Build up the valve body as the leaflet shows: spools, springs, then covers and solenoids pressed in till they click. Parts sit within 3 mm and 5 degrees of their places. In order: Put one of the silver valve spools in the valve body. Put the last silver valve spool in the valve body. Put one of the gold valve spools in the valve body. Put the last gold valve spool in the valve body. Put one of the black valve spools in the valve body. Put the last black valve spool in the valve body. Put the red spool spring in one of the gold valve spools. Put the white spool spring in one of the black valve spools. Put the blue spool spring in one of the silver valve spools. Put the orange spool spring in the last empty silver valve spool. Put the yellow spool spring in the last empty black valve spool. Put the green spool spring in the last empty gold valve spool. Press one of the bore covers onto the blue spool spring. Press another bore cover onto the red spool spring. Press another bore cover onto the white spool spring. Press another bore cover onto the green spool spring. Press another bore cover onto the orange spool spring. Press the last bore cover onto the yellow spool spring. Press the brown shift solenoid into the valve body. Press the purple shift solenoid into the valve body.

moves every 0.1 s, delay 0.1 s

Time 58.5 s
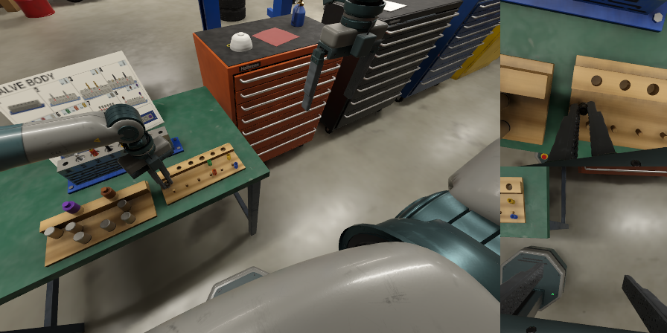C553 R553576361500600500592500538128e620488314 L428639334500600500567500574014e362557282

L497489500
L493477502
L479466509
L466462516
L454461522
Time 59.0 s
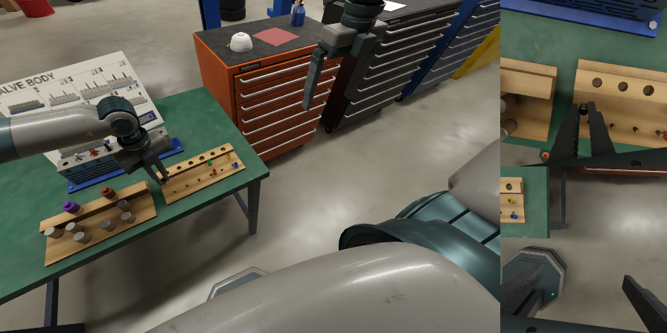C553 R553576361500600500592500538128e620488313 L425633335500600500567500574014e360553281

L449463524
L446466525
L445468526
L444470527e498484496
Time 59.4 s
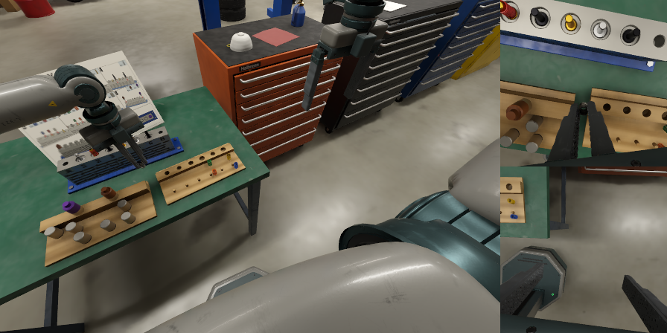C553 R553576361500600500592500538128e620488314 L409620344501600500567500574014e357547276

L443473527
L445478526
L449485524
L460494519
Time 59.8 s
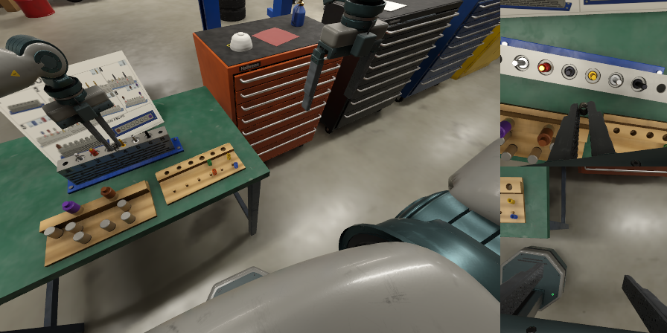C553 R553576361500600500592500538128e620488313 L389610353501600499567500574014e356542275

L472503512
L485505506
hold
L498500500
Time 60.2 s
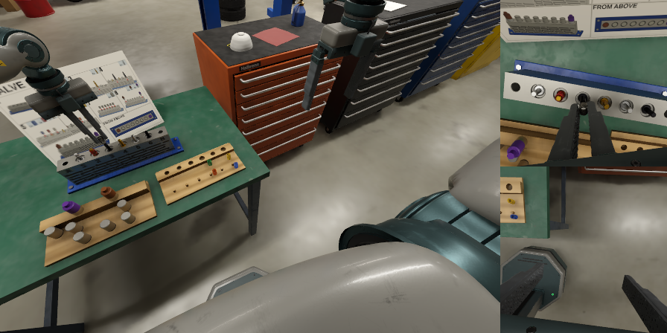C554 R553576361500600500592500538128e621488313 L378610359500600500567500574014e357542276

hold
hold
L500504498
L501509498
L500515498
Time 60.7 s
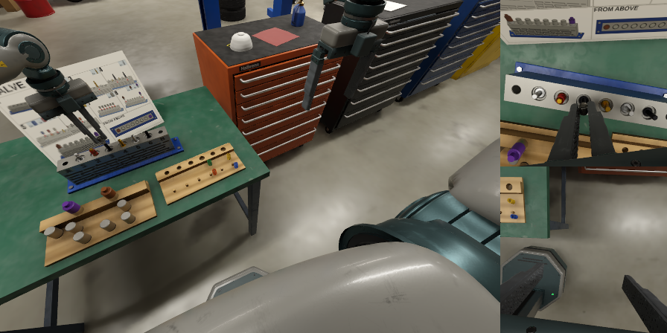C553 R553576361500600500592500538128e620488313 L377611359500600500567500574014e357542276

L500518499
L500518499
L500515499500500500513
L500509499
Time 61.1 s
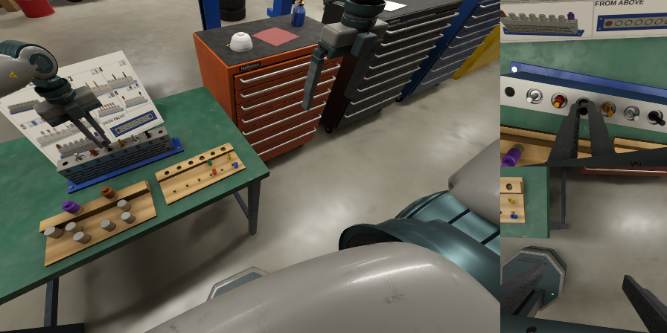C553 R553576361500600500592500538128e621488313 L377617359500600500567500574014e357546276

hold
hold
hold
hold
L501487498
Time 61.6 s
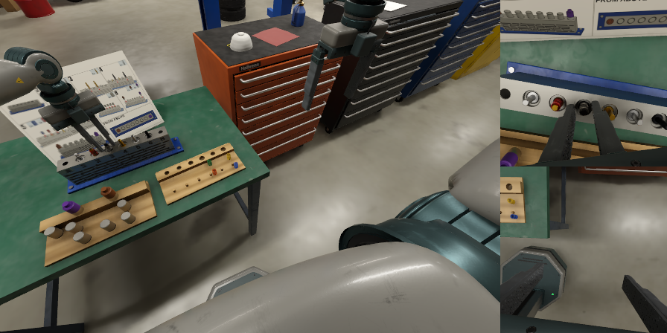C553 R553576361500600500592500538128e621488313 L377619359500600500567500574027e357547276

L505477498
L523472498
L543478497
L559489497e514490516
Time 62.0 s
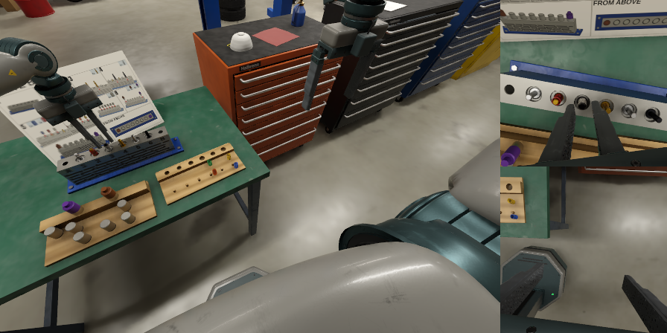C553 R553576361500600500592500538128e621488313 L380613359500600500567500574027e357544276

L566500497e517497520
L568507497e520500523
L568512496
L567514496
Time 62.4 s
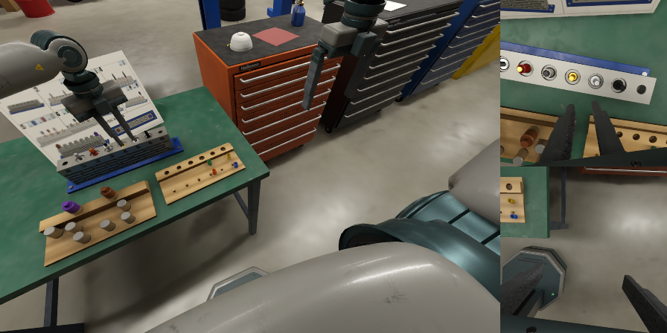C553 R553576361500600500592500538128e620488313 L398611358499600500567500574027e362542283

L567516496
L567516496
L567517496
L566517496
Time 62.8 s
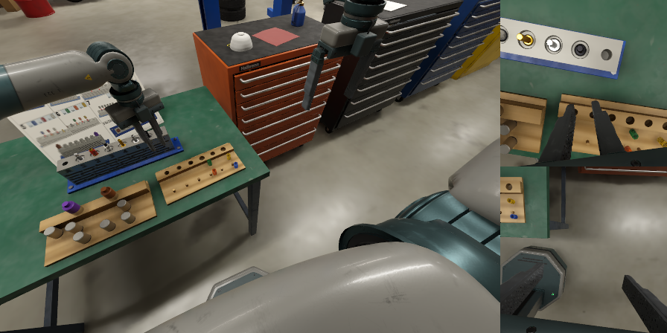C554 R553576361500600500592500538128e620488313 L425617357499600500567501574027e371544292

L566517496
L567517496
L567517496
L567516496
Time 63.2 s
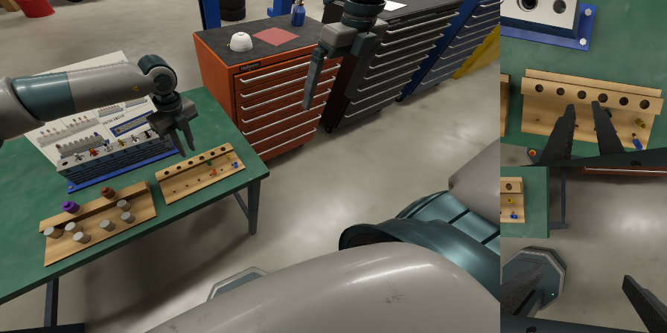C554 R553576361500600500592500538128e620488313 L449624356499600500567501574027e384548302

L566514496
L564512496
L559509497
L547506497
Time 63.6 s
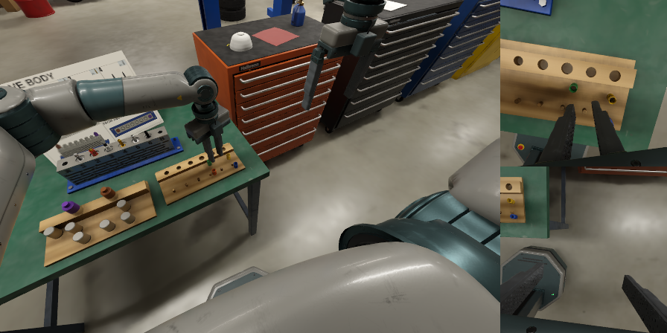C554 R552576361500600500592500538128e620487313 L472629355499600499567501574027e401552311

L534503497
L519501498
L508499498
hold
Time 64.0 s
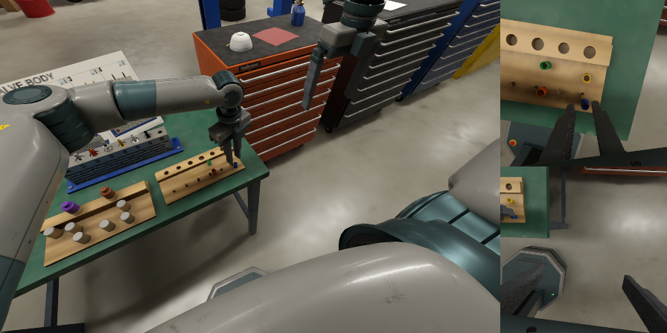C554 R552576361500600500592500538128e619487313 L486631355499600500567501574027e412554314

hold
hold
L499507499
L499515499
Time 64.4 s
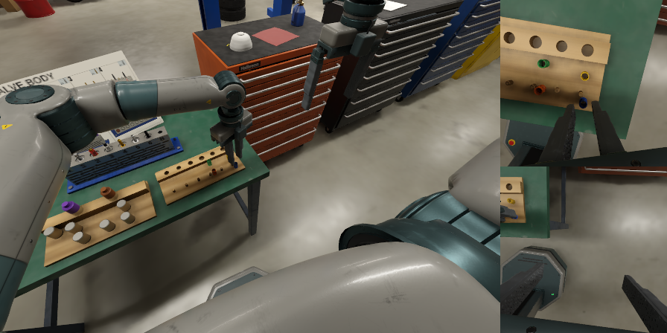C554 R552576361500600500592500538128e620487313 L487631355500600500567500574027e412554315

L499520498
L499518499
L499512499
L499506498
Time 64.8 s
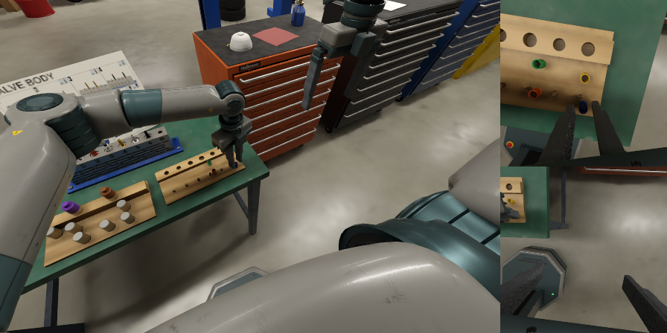C554 R552576361500600500592500538128e620487313 L486638355500600500567500574027e412557314

hold
L500499499500500500473
hold
L500499499
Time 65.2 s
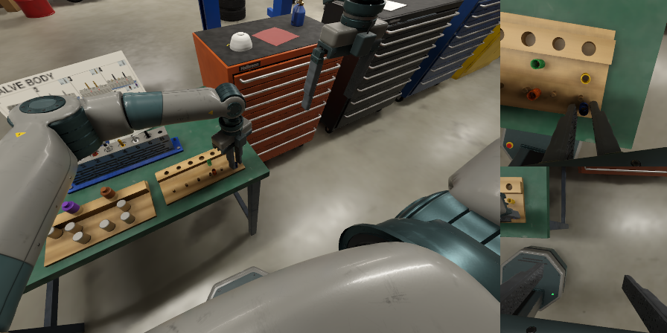C554 R552576361500600500592500538128e620487313 L486639355500600500567500574014e412558314

hold
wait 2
L498488499
L494477499
L479467498e481478495
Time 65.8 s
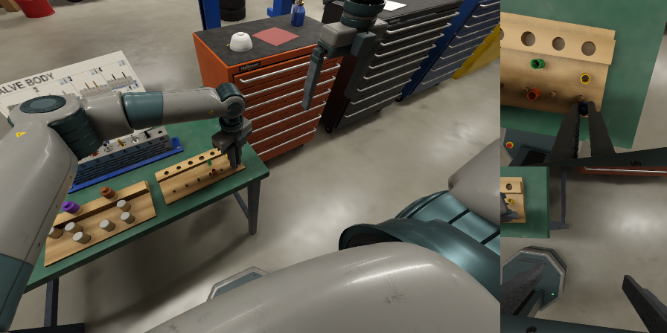C554 R552576361500600500592500538128e620487313 L486638355500600500567500574014e412558314

L462465496e467475490
L447467496
L440472495
L437476495
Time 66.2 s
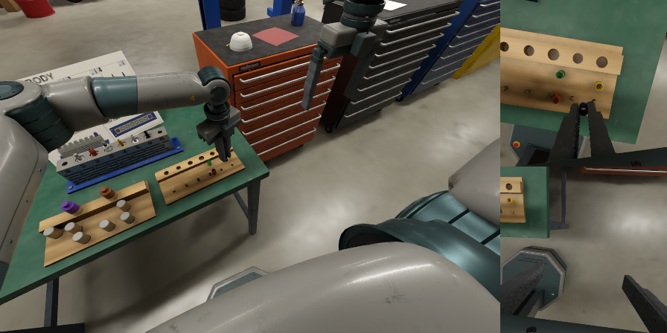C554 R552576361500600500592500538128e620487313 L475627354500600500567500574014e402549311

L436480495
L435483495
L435485495
L434486495500500500500
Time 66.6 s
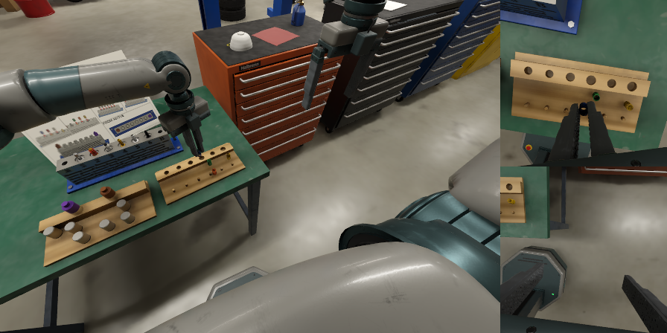C554 R552576361500600500592500538128e620487313 L456620353500600500567500574014e385545302

L433486496
L433488496
L433489495
L433490495e469494468
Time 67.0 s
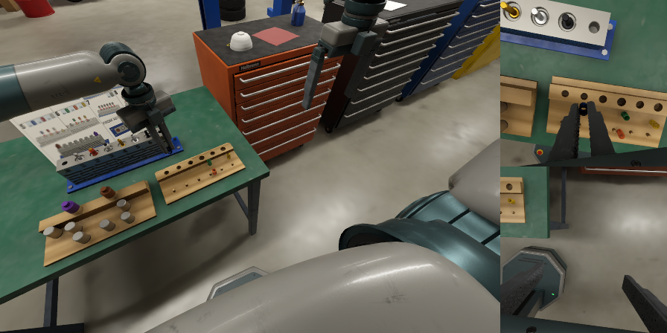C554 R553576361500600500592500538128e620488313 L430614352501600500568500574014e370543291

L433490495
L433491495
L433492495
L433493495
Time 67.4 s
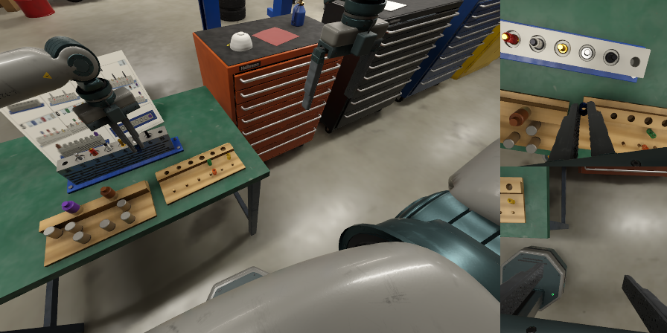C553 R553576361500600500592500538128e620488313 L410612351501600500568500574014e360542280

L433493495
L433494495
L433496495
L437498496
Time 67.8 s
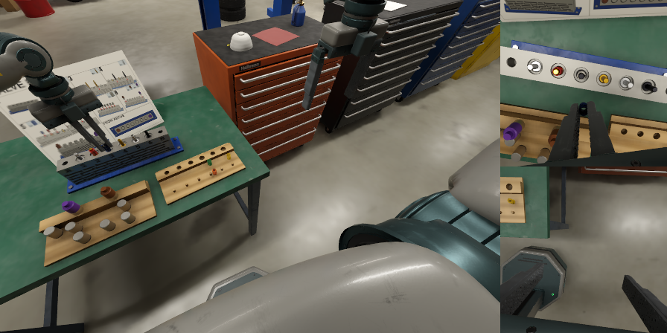C553 R553576361500600500592500538128e621488313 L383609350501600500568500574014e353542270

L442500496e493501489
L454501497e496499493
L467502497
L482501498
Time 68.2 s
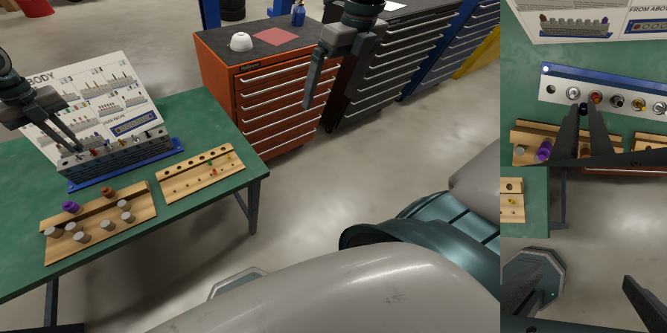C553 R553576361500600500592500538128e621488313 L363609349501600500567500574014e349542265

L492500498
hold
hold
hold
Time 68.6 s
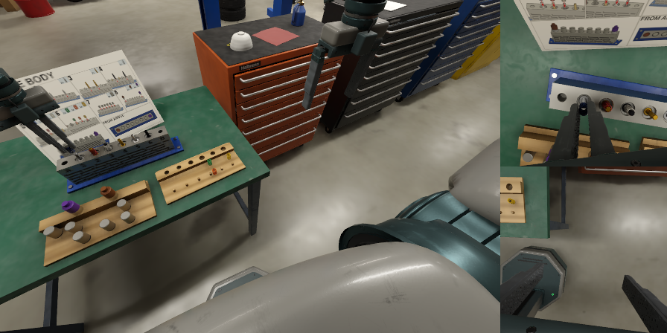C553 R553576361500600500592500538128e621488313 L358610349500600500568500574014e349542264

hold
L501499499
L502499499
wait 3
L500504499
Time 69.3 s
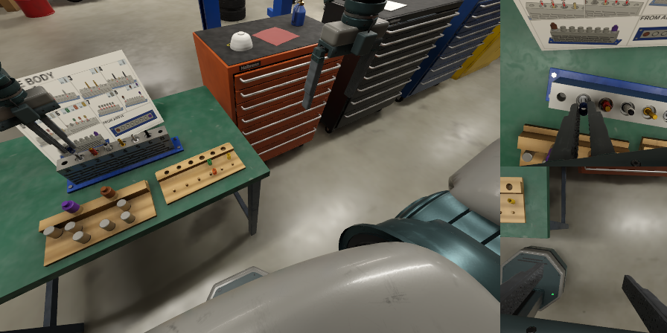C553 R553576361500600500592500538128e621488313 L358610349500600500567500574014e349542264

L500508499
L500514499
L501517499
L501518499
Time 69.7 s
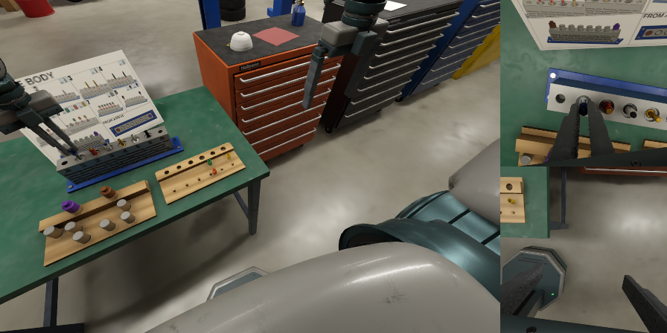C553 R553576361500600500592500538128e621488313 L358613349500600500567500574014e349543264

L500515499500500500513
L500509499
L500504499
hold
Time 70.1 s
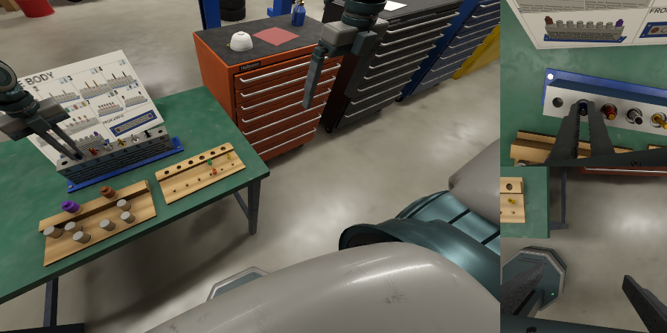C553 R553576361500600500592500538128e621488313 L358618349500600499567500574014e349546264

hold
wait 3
L501487499
L505476499
L523472499
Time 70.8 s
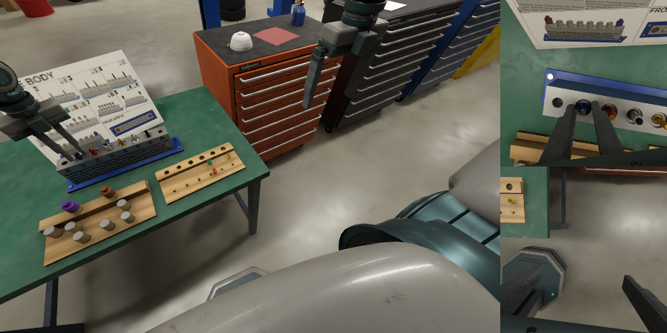C553 R553576361500600500592500538128e621488313 L358618349500600499567500574027e349546264

L544477498
L560489498
L566499498
L568508498e512502520
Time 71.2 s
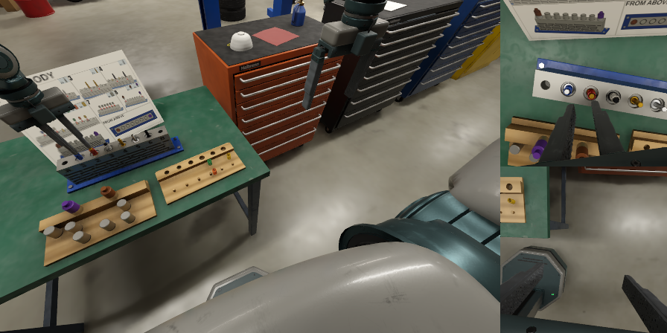C553 R553576361500600500592500538128e621488313 L371610349500600500567500574027e350542266

L568513498e515504524
L568515498e518504527
L567516498
L567516498
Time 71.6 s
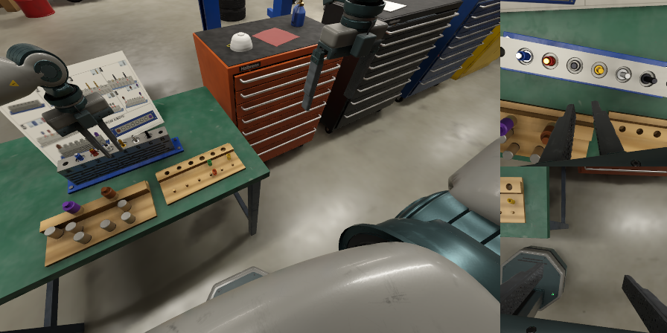C553 R553576361500600500592500538128e620488314 L394614348499600500567501574027e355544273

L567516498
L567517498
L567517498
L567517498
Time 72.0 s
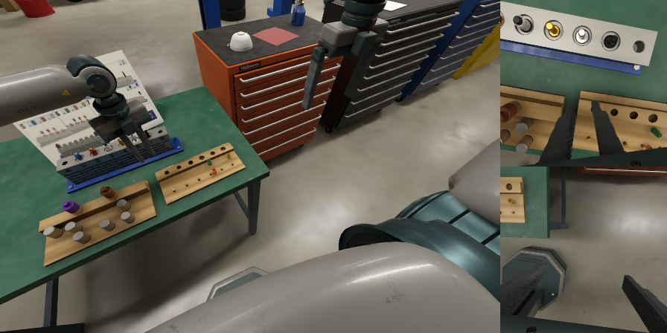C553 R553576361500600500592500538128e620488313 L418620348500600500567501574027e363546284

L567517497
L567516497
L567515498e543509533
L564512498
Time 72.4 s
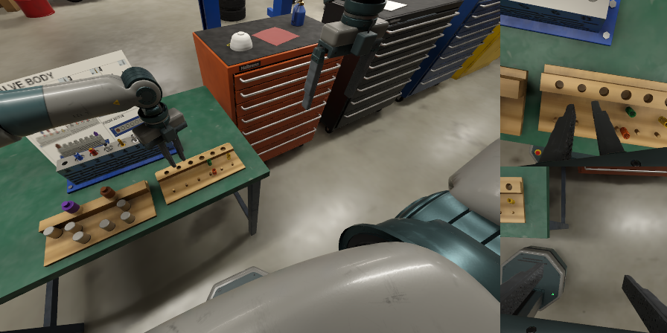C554 R553576361500600500592500538128e620487313 L442626347500600499567501574027e375550296

L559509498
L547506498
L534503498
L519501498
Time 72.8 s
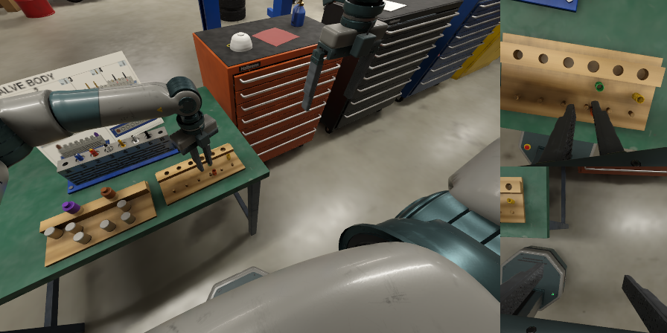C554 R552577361500600500592500538128e620488313 L461631347500600499567501574027e390553305

hold
L502499499
hold
hold
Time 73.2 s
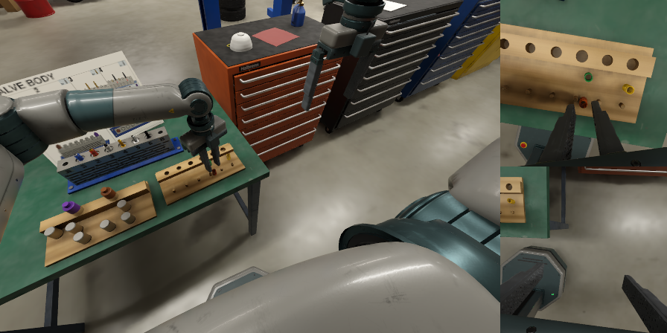C554 R552577361500600500592500538128e620488313 L468631347500600499567500574027e393554307

hold
hold
hold
L498499498
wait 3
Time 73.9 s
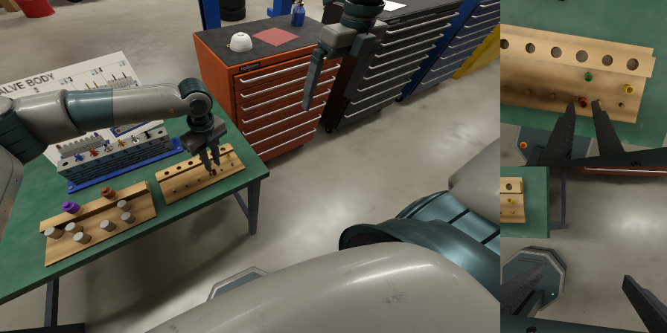C554 R552577361500600500592500538128e620488313 L467631347500600500567500574027e393554307

hold
L500507499
L499515499
L499520499
L499518499
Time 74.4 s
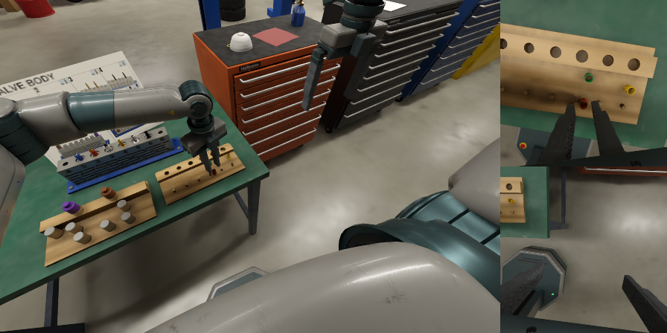C554 R552577361500600500592500538128e620488313 L467634347500600499567500574027e393555307

L499512499
hold
L500501499
L500499499501500500473
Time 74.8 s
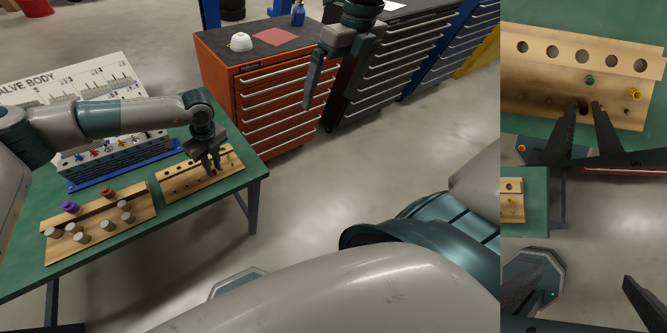C554 R552577361500600500592500538128e620488313 L467639347500600499568500574027e393558307

hold
hold
hold
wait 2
L499489499
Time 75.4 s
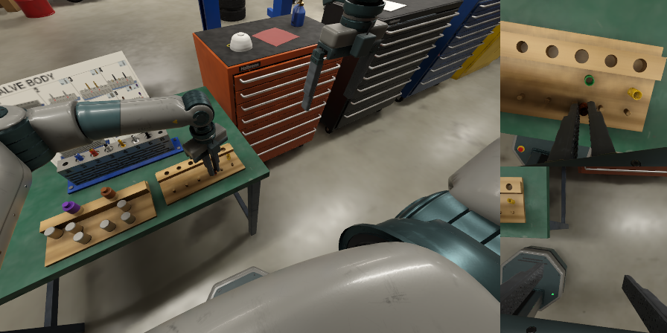C554 R552577361500600500592500538128e620488313 L467639347500600500568500574014e393558307

L496479500
L484468504
L470463507
L456463512
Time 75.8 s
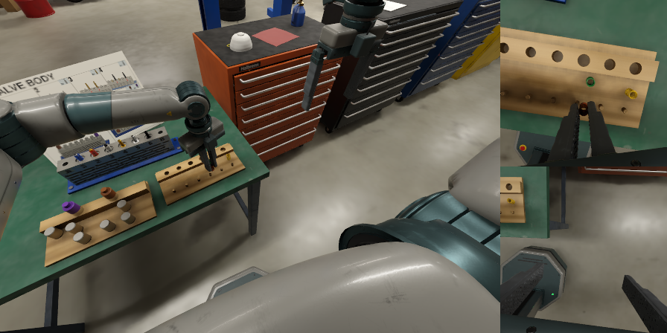C554 R552577361500600500592500538128e620488313 L464632348500600500568500574014e392555306

L449466514
L445471516
L444474516
L443477517
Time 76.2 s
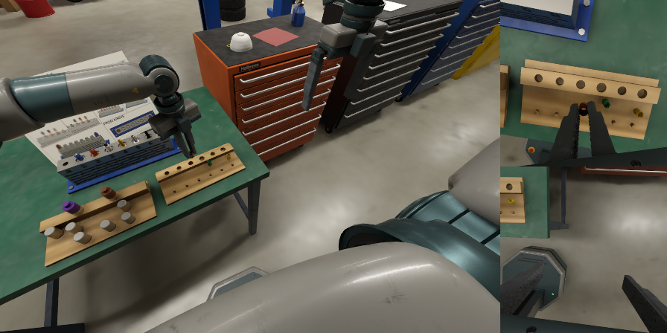C554 R552577361500600500592500538128e620488314 L447620354501600500568500574014e382548300

L442479517
L442481517
L441483517
L440486517
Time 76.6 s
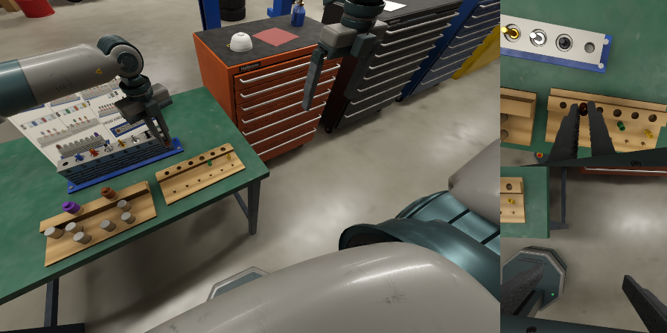C554 R553577361500600500592500538128e620488313 L427613360501600500568500574014e374544294

L440489517
L443493516
L449496514
L460500511
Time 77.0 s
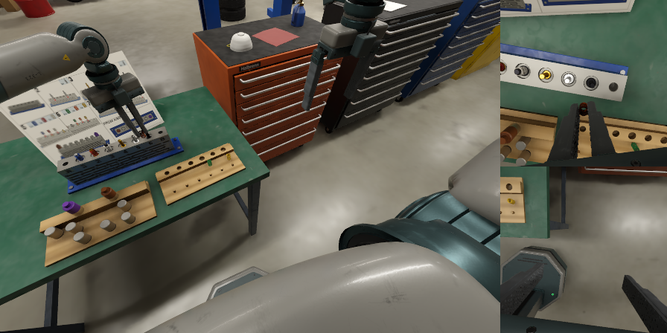C554 R553577361500600500592500538128e620488313 L406610367501600500568500574014e369543290

L471501508
L483501504
hold
hold
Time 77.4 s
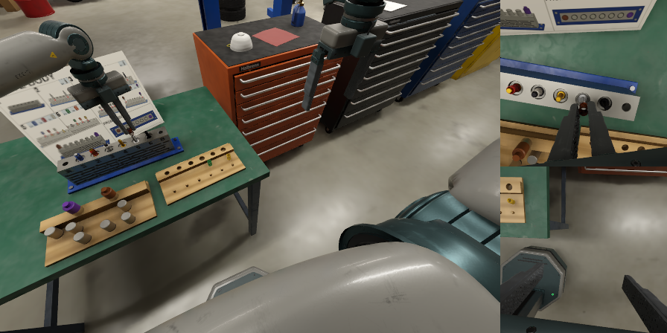C554 R553577361500600500592500538128e621488313 L397610370500600500568500574014e368543289

hold
L499504499
L499509499
L499515499
L499518499
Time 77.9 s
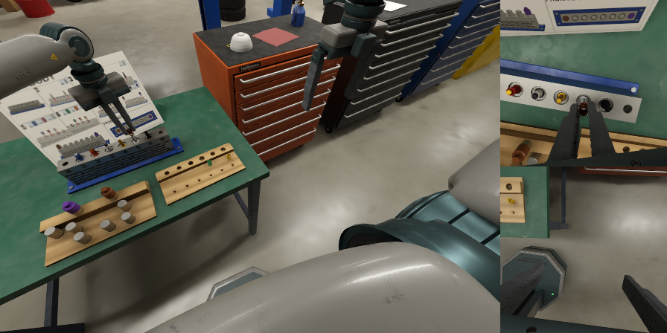C554 R553577361500600500592500538128e620488313 L396612370500600500567500574014e368544289

L500518498
L500515498500500500513
L500509498
hold
